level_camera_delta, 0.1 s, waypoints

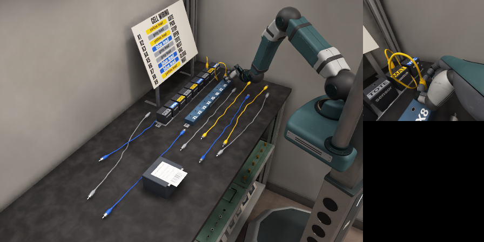R 227 981 1573, -77 59 25, 31 0 95, 2, tips 20 34 106, 19 57 108, 7 45 63. Base. Camera 1027, 0 63 77, 100 0 0

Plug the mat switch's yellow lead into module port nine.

R500499499500500500498t500499500i500501500m500500500 B500500500
